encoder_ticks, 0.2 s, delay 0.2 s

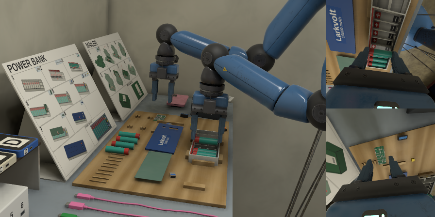R joints 5 23 82 0 -105 -92, 570 -258 83, 0 0 -100, -100 6 0, 46. L joints -31 2 107 0 -109 122, 391 28 62, 0 0 -100, -100 -1 0, 64. Torso joints 733. Base. Camera 359 1089 435, 14 -95 -28, -98 -17 7
2105,2309,2986,2049,849,1004,46,1695,2072,3266,2050,806,3431,64,733,0,0,2048

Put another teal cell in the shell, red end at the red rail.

2105,2309,2986,2049,849,1004,46,1695,2070,3252,2050,822,3431,60,733,0,0,2048
